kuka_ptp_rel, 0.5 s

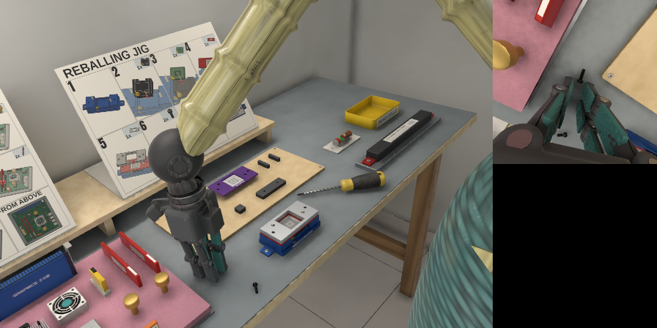R joints 137 -2 48 113 142 48 47, 533 146 21, -10 -4 -99, 40 -92 -1, 17. Torso joints 465. Camera 32 380 570, 70 -48 -53, -60 -79 -9

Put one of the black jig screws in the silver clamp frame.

PTP_REL {A1 -0.08, A2 0.16, A3 -0.06, A4 0.24, A5 0.05, A6 -0.54, A7 0.41}
GRIP(13.5)
